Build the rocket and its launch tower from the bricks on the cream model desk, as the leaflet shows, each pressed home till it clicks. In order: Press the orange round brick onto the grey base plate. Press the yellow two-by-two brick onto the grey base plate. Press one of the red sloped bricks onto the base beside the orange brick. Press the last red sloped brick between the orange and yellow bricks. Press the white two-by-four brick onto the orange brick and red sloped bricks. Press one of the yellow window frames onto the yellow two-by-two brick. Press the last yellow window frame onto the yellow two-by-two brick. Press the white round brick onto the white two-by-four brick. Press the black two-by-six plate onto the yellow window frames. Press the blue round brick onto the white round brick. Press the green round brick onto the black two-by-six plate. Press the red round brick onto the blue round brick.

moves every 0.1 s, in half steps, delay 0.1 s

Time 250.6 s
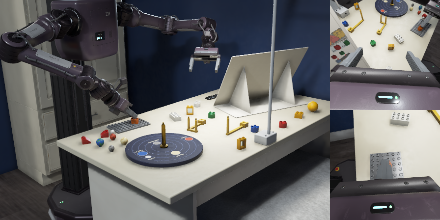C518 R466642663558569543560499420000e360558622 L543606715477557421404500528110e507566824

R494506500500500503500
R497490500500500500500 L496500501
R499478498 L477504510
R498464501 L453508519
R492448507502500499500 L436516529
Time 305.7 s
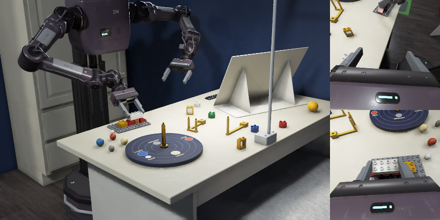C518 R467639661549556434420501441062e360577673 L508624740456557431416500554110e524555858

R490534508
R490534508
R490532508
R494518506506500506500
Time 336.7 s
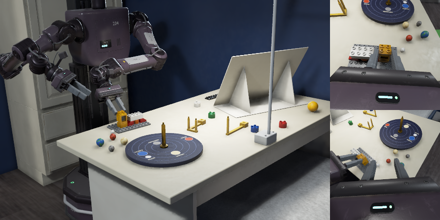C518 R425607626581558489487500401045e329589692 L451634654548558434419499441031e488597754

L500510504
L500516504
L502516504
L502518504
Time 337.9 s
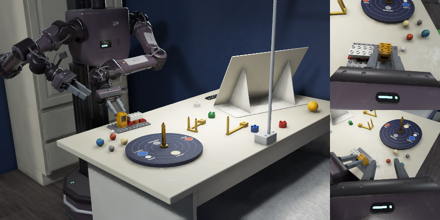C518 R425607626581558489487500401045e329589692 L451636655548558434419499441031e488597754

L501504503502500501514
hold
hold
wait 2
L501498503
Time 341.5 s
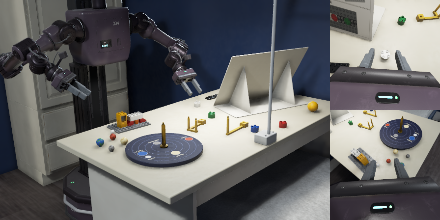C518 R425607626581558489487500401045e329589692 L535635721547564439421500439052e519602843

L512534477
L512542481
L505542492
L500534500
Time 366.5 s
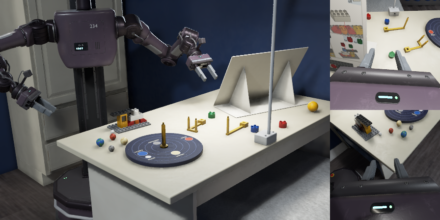C518 R388624632582558497496500400044e293573700 L549613694544558432416500446051e506606808

L468542424494482496500
L466534422
L469526420500500500500
L493516415502504502500e527506415
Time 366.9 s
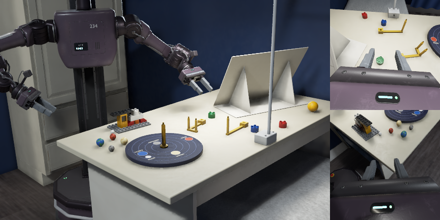C518 R388624632582558497496500400044e293573700 L542622676554554436424500435051e512605799

L523510415504506504500e511516406
L548510425504502504500e505514412
L566510436504498504500e505506418
L577510442504496504500e503500420
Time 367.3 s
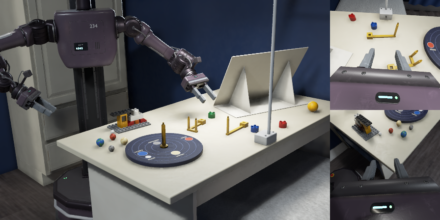C518 R388624632582558497496500400044e293573700 L546626658552557437423500437051e516607781

L581508447504494504500
L583508451504492502500
L583510453504492502500
L583512453504492504500
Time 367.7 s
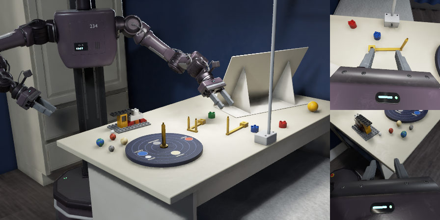C518 R388624632582558497496500400044e292573700 L564628645553561441426500433051e517605764

L581514455502492504500
L566520464502494502500
L548522475502496502500
L525512487500496500500
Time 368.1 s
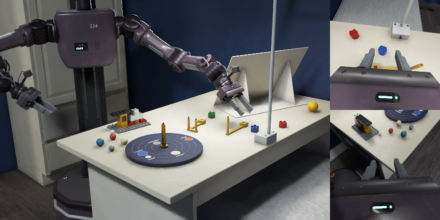C518 R389624632582558497496500400044e292573700 L581633635555564446430500429051e516599748

hold
hold
L500498504
L502502502
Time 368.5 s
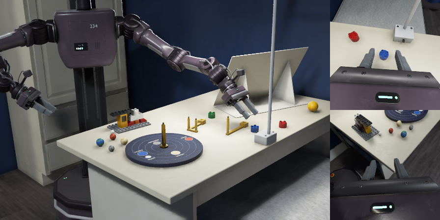C518 R388624632582558497496500400044e292573700 L584634634556564447431500428051e516598744

L512516493
L521530483
L515538487
L506538496
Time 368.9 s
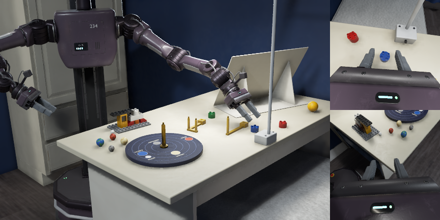C518 R388624632582558497496500400044e292573700 L587638632555564447431500428051e514596740

L500532502
L498522504498500500500
L498512504
hold
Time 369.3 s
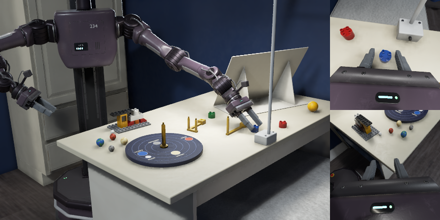C518 R388624632582558497496500400044e292573700 L588646631555564447431500428051e513596737

hold
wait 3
L498496504
hold
hold
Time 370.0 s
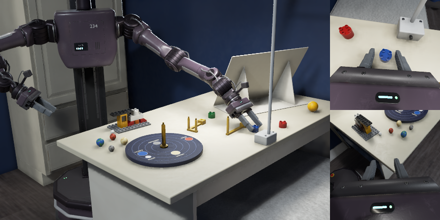C518 R388624632582558497496500400044e292573700 L588647631555564447431500428051e513596737

hold
L498498504500500500460
L498498504500500500460
L498496502500500500460
hold
L498498502500500500460
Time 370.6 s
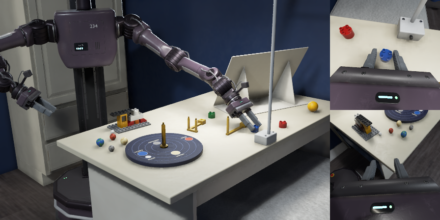C518 R389624632582558497496500400044e292573700 L588646631555564447431500428033e513596737

hold
hold
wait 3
L496480506500502500500
L488462507500504500500
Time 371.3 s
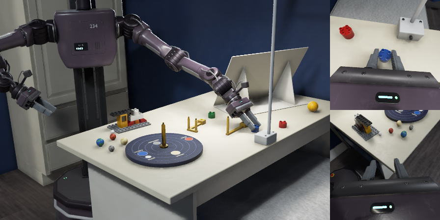C518 R388624632582558497496500400044e292573700 L588645631555564447430500428030e513596738

L465452512500508502500e510516535
L439452521500514502500e509528551
L418456529500520500500
L404460533500526500500
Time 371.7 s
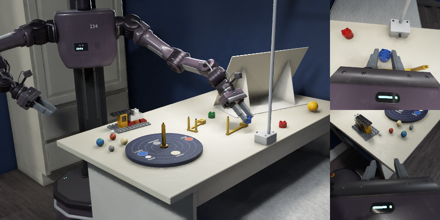C518 R389624632582558497496500400044e292573700 L578636634550564442425499434030e515600746

L398466534502528502500
L396470534502528502500
L394474532502528500500e498516542
L392474532500530500500e494516538
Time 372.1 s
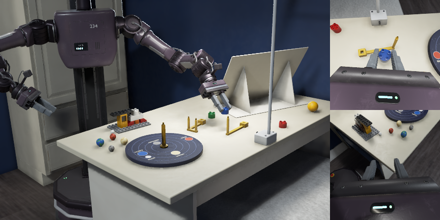C518 R388624632582558497496500400044e292573700 L556629641537565434413500451030e518604761

L390476532500532502500e496512534
L390478532500534502500e498506532
L390480528498536500500e498506528
L392484526496538500500e497506526
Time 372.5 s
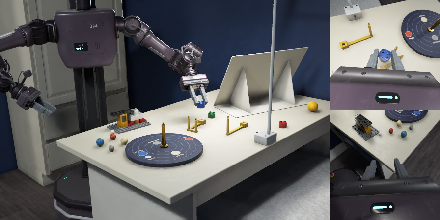C518 R388624632582558497496500400044e292573700 L532624648521565426404500473030e517606770

L396488524496538502500e497506522
L403490522496538502500e497504518
L406494525498538500500e497502514
L410494527498538500500e497500512
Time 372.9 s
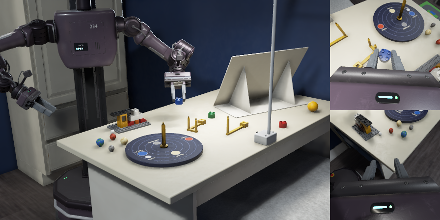C518 R388624632582558497496500400044e292573700 L510622653499563422400500501030e516607776

L416496527498538502500e498500508
L420500529500540502500e500500504
L422500532502538500500e502498498
L426502534502538500500
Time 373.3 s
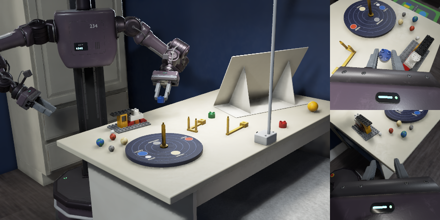C518 R388624632582558497496500400044e293573700 L491621659476562425405500530030e516607779

L426504536502538500500
L430508536502536498500
L442512531502532498500
L454516525502526500500
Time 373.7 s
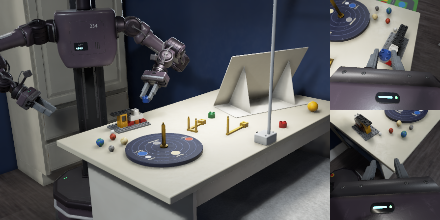C518 R388624632582558497496500400044e293573700 L475623666457564436417500556030e517606779

L475510515502514500500
L492502506500504500500
hold
hold
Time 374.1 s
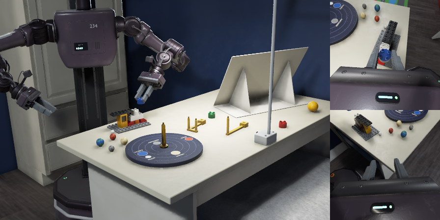C518 R388624632582558497496500400044e293573700 L471625669452564441422500563030e517606778

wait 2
L502500502
L502500500
L502500500
hold
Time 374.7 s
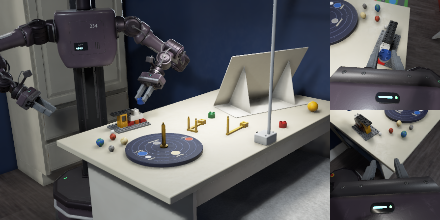C518 R388624632582558497496500400044e293573700 L471625668452564440422499563030e517606778

hold
L488500491
L477502477
L476504473
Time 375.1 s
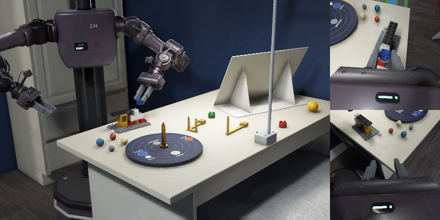C518 R388624632582558497496500400044e293573700 L469626667451564440422499563030e517606777

L479506477
L483508483
L489510489
L496510496e490512491
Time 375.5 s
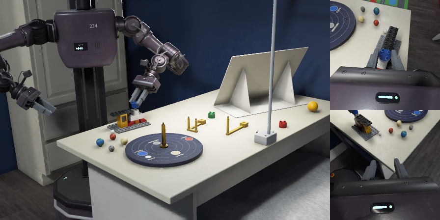C518 R388624632582558497496500400044e293573700 L465628661452564441422499563030e515609770

L498508500
L498506502
L498504500
hold
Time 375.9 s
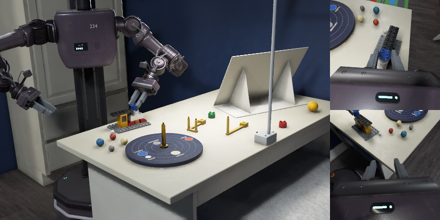C518 R388624632582558497496500400044e292573700 L464629661452564440422500563030e513610770

L500504502
L500512504
L500520506
L500526506
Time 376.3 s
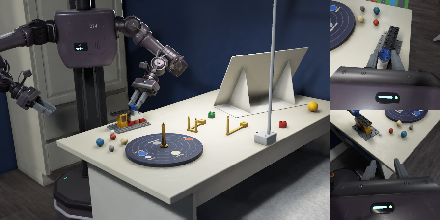C518 R388624632582557497496500400044e293573700 L464630661451563440422500563030e513610770

L500526508
hold
L500526508506500498500
L500516506
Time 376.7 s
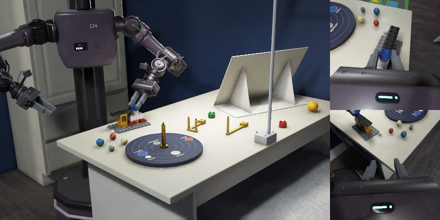C518 R388624632582557497496500400044e293573700 L464630661451562438422500562030e513611772

L500506504
L500504502
hold
hold
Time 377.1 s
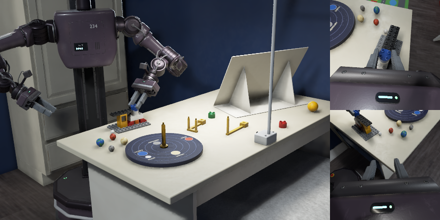C518 R388624632582558497496500400044e293573700 L464630661452563440422500562030e513611771

hold
L500504504502500500514
hold
hold
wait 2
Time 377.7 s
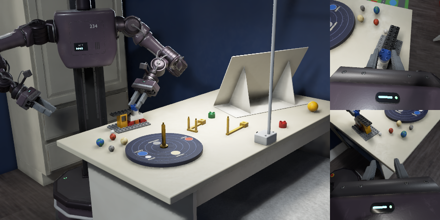C518 R388624632582558497496500400044e293573700 L464631661452564440422499562043e513611771

hold
hold
hold
L500484502500500500507
L500470502
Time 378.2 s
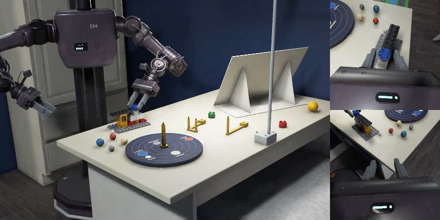C518 R388624632582558497496500400044e292573700 L464631661452564440422499562044e513611771

L500458502
L500450502e515478479
L502448502498500498500e525464479
L502452502e527462484
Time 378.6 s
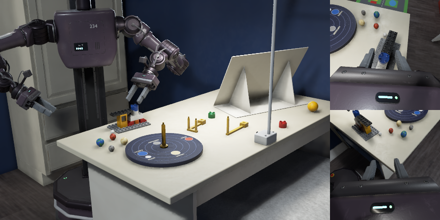C518 R388624632582558497496500400044e292573700 L464621661452564440422499562051e517605767

L500468502e517476489
hold
hold
hold
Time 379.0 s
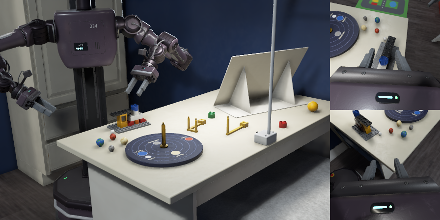C518 R388624632582558497496500400044e293573700 L464616661452564440422500562051e520602766

B503502500
B513508501
B526516501
B535522501
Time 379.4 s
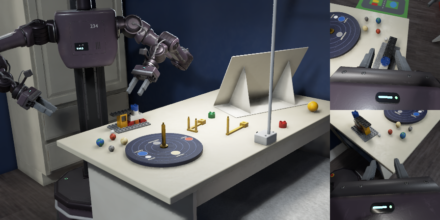C518 R391623630582557497496500400044e294573698 L467615659453564439422501562051e521602764

B537523501
B532520501
B521513500
hold
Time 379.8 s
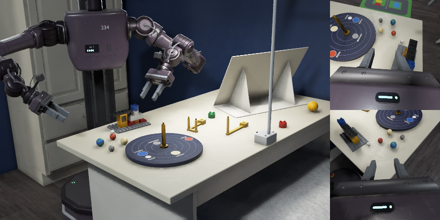C518 R406625615581558498497500400044e308573685 L482617644452564440421499562051e534602752

hold
hold
hold
hold
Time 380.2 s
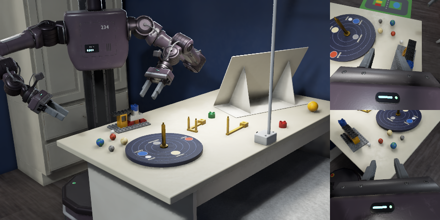C518 R404624617582557497497500400044e308573684 L480615646452564439422501562051e536602751

hold
hold
hold
hold
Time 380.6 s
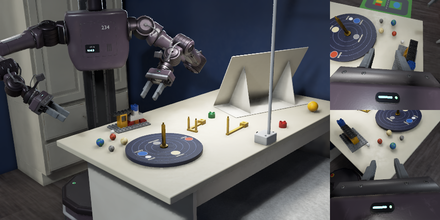C518 R405624616582558497497500400044e309573684 L481616645452564440422500562051e536602750

hold
L512508501500490500500
L524516499500480500500
L534520500498472500500
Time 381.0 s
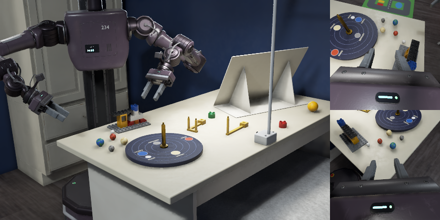C518 R405624616582558497497500400044e309573684 L483617645456564437418500558051e536602751

L540522498498468500500
L542524499498466500500
L544524501498464502500
L546522503500464502500
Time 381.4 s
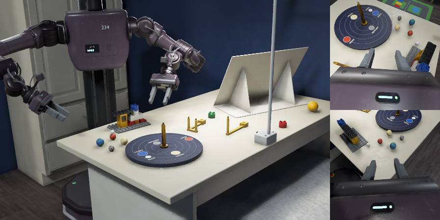C518 R405624616582558497497500400044e309573684 L491623644472563428407500536051e535603759

L546520505500464500500
L546518505498464498500e487514523
L548516509498464500500e485514523
L549510513500466500500e491508521
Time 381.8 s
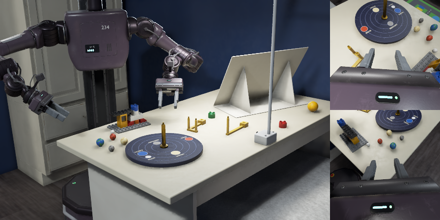C518 R405624616582558497497500400044e309573684 L502627645493563422400500509051e533605766

L551508515500466500500e493506518
L555504517498464500500
L557502523498464500500
L556498529500464500500
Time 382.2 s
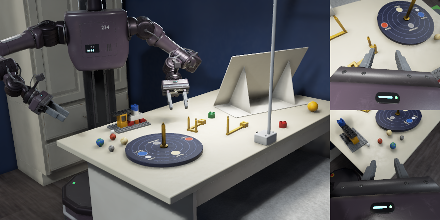C518 R405624616582558497497500400044e309573684 L514629648514562423402500482051e532606772

L554498533500466500500
L554498537500466500500
L554498541502464500500e489508515
L549500545502464500500e487512517
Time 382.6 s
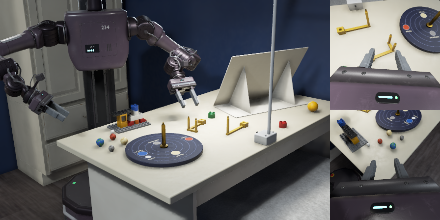C518 R405624616582558497497500400044e309573684 L526629655533563429410499457051e531605777

L547504551502464500500e489508521
L545506555502464500500e489508523
L545506557500464500500e484506525
L543508559500464500500e488500525
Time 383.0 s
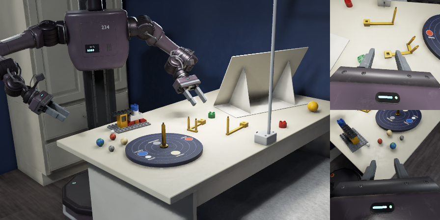C518 R405624616582558497497500400044e309573683 L536630666551563442425500434051e528606782

L540514561502466500500e493494524
L533520550502472500500e509476519
L526524538500478500500
L515518523500488500500
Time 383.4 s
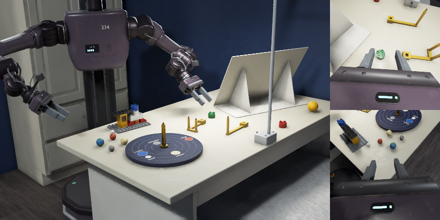C518 R405624616582558497497500400044e309573683 L544633678563564456443500418051e527604788

hold
hold
hold
hold
L513514491
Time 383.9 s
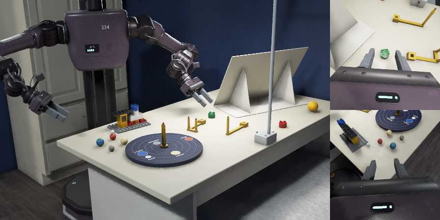C518 R405624616582558497497500400044e309573683 L546635680564564458445500416051e529600790

L527530482
L523540483
L510542493
L504534500
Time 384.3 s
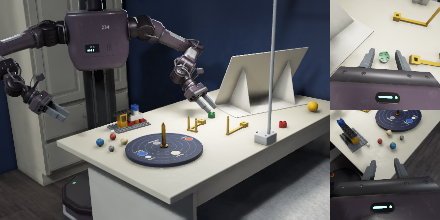C518 R405624616582558497497500400044e309573683 L550642676564564458445500416051e535593785

L500524504
L500512504
hold
L498500502
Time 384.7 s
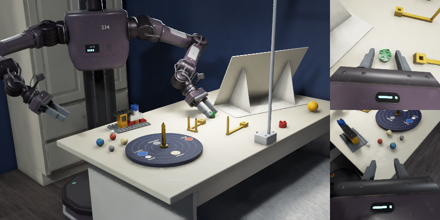C518 R405624616582558497497500400044e309573683 L550647676564564458445500416051e540586782

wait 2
L500498502
hold
L500498502502500500460
L500498502502500500460
L500498502500500500460
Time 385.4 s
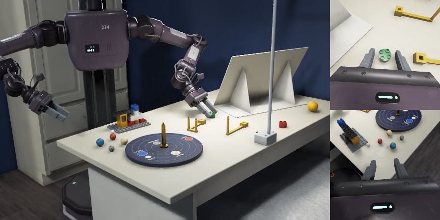C518 R405624616582558497497500400044e309573683 L550647676564565458445500416051e539588782

hold
L500500504500500500460
hold
hold
